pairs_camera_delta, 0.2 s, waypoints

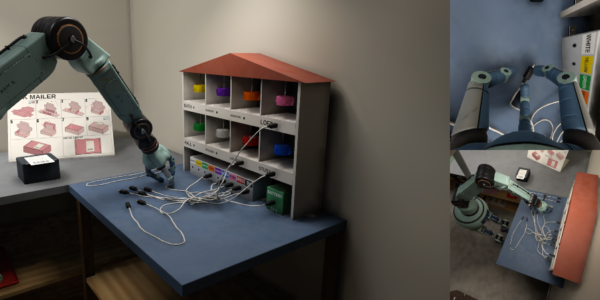R -201 97 1385, 28 69 67, 96 -23 -15, 34, tips 0 -24 147, 21 12 147, -23 13 147. Base. Camera 454, 1 -97 -24

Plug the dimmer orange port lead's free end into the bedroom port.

position x=+0 y=-14 z=-6 rotation rx=+2.3 ry=+1.1 rz=-4.1 grip=-10 thumb thumb_x=+0 thumb_y=+5 thumb_z=+0 index index_x=-4 index_y=-2 index_z=+0 middle middle_x=+5 middle_y=-2 middle_z=+0 | base forward=+0 left=+0 turn_left=+0.0
